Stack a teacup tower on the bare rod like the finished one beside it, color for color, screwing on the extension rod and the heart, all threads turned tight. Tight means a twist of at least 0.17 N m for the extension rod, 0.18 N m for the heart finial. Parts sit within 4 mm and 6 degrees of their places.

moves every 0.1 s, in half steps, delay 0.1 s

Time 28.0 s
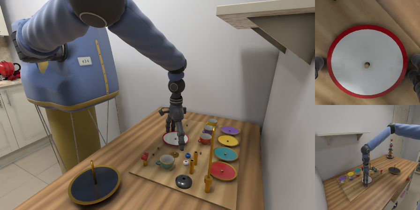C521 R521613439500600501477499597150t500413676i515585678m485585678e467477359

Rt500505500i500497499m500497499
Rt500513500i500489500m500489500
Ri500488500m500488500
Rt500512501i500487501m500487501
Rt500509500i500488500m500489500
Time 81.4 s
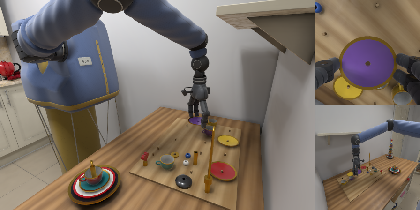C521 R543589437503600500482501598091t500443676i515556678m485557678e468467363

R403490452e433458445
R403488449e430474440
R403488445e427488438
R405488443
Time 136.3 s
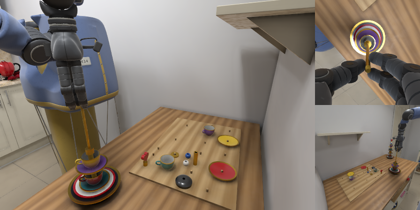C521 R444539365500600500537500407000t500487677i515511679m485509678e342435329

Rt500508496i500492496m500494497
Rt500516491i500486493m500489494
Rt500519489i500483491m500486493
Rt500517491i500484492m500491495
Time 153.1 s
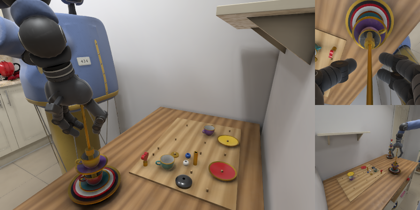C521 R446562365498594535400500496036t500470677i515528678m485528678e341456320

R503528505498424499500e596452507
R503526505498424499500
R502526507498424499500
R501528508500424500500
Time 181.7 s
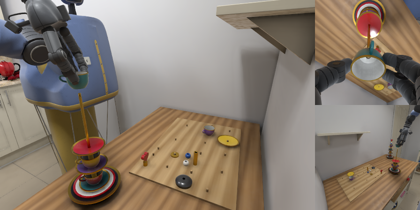C521 R445520365529596507477500597047t500465676i515534678m485535678e321459324

hold
R499504504
R499512504
R499514504
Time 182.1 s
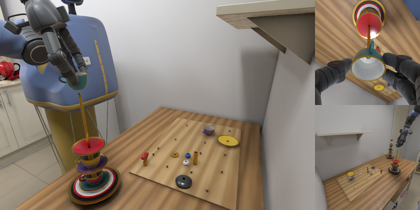C521 R445522365528596507477500597047t500465676i515534678m485535678e321460324

R499512504
R499512504
R499514504
R500526503
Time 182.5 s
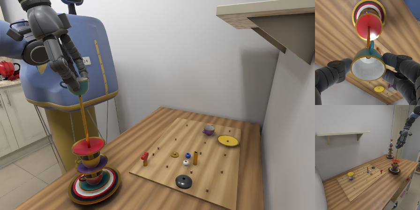C521 R445526365528596507477500597047t500465676i515534678m485535678e321462323

R500542503
R498564503e486540492
R498580503501500498500e485546493
R499588504e486548492
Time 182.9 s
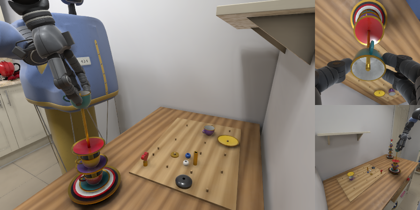C521 R445539365528596507477499597047t500465676i515534678m485535678e320467322

R499588504m500491498e491546493
R499588502e492544494
R499584502
R499570504
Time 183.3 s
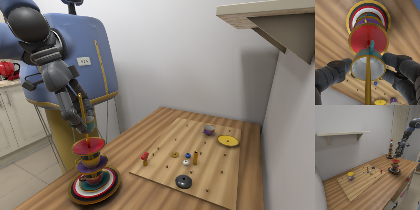C521 R445559365529596508477499597047t500465676i515534678m485535678e321475320

R498552503
R499532504
R499518504
R499508504
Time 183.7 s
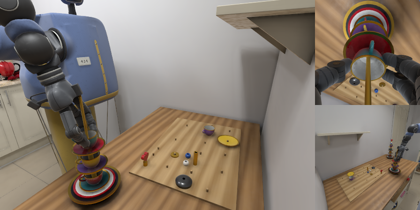C521 R445568365529595507477499597047t500465676i515534678m485535678e321478319

Rt500506499i500496500m500494499
Rt500502500i500499500m500498500
Rt500499500i500501500m500501500
Rt500498500i500502500m500502500
Rt500497500i500503500m500503500
Rt500496500i500504500m500504500
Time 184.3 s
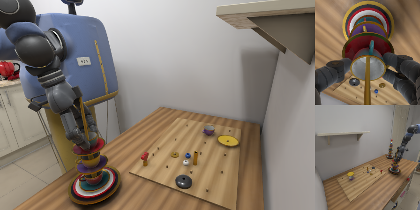C521 R445568365529595507477499597053t500462677i515536678m485538678e321479319

Rt500495500i500505500m500505500
Ri500505500
Rm500502500
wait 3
R499474502
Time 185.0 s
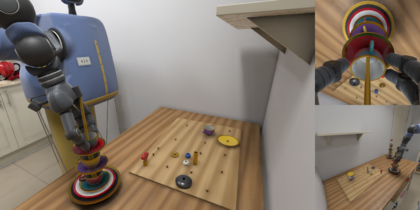C521 R445568365529595507477499597061t500457676i515541678m485541678e321479319

R503450502
R518430506499500502500e519460505
R539422508498500506500t500504500i500496500m500495500e548432500
R569432513498500506500t500512500i500488500m500488500e578416500
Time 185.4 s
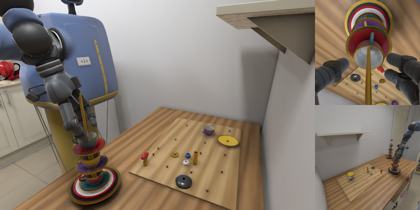C521 R447557365528596507477500597061t500457676i515541678m485541678e326469319

R588452518498500506500t500512500m500488500e600416502
R595476521498500506500t500512500i500488500m500488500e616426504
R597494525498500509500t500502500i500498500m500497500e624440503
R596514527499500507500t500505499i500496500m500495499e628454509
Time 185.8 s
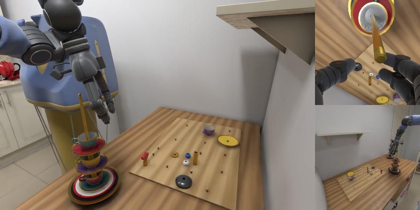C521 R466549369523597506477500597035t500471677i515528678m485528678e353451320

R593528527498500506500t500501500i500499500m500499500
R589540529498500506500t500504499i500497499m500496499
R586548529497500508500t500501500i500498500m500499500
R583552530497500508500t500502500m500498500e625500519
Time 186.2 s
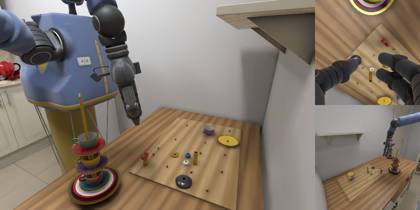C521 R486557374516599505477499597030t500473676i515527678m485525678e383445324

R581556530498500506500t500500501m500500501e617506523
R578558530498500506500t500502500i500499500m500498500
R577558528498500506500t500499500m500501500
R577558528498500506500t500499500
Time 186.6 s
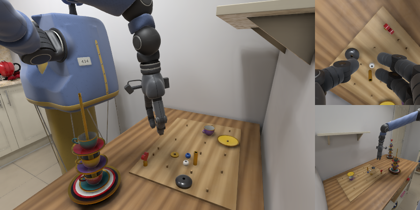C521 R504569381509600503477499597028t500475676i515525678m485524678e409447330

R577558528496500505500m500501500
R579558529496500505500e608528541
R579556529498500506500
R576554526498500506500
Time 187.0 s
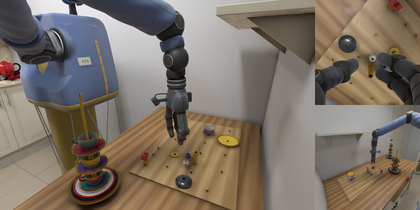C521 R521583386503600501477499597029t500474676i515525678m485525678e434452339

R568552523498500503500
R554542519497500500500
R536528516497500500500
R517512508
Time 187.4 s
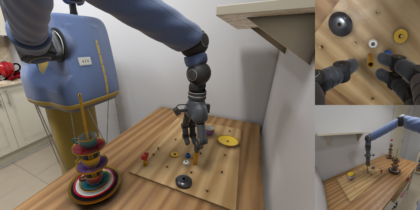C521 R535593391500600500477500597029t500474676i515525678m485525678e448459347

R505502504
hold
hold
R499514504501502498500
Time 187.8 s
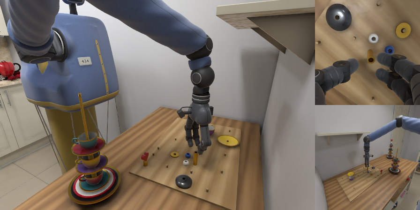C521 R536594391500600500477500597029t500474676i515525678m485525678e449460347

R501530506e510522500
R500534503
R500524503
R498516503
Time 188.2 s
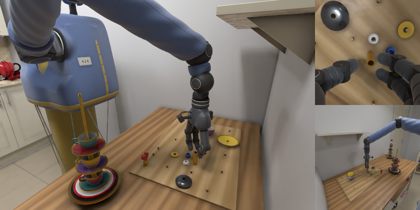C521 R537601391500600500478500598029t500474676i515525678m485525678e450463347

R499510502
R499504502
hold
Rt500504500i500497500m500496500
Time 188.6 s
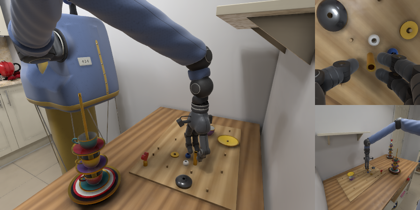C521 R537603391500600501478500598029t500474676i515525678m485525678e450465347

Ri500496500m500495500
Rt500505500i500496500m500495500
Rt500505500i500496500m500495500
Rt500504500i500496500m500495500
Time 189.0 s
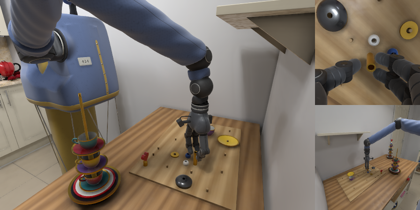C521 R537603391500600501478500598019t500479676i515521678m485520678e450465347

Rt500504500i500496500m500495500
Rt500504500i500496500m500495500
Rt500504500i500496500m500495500
Rt500504500i500496500m500495500
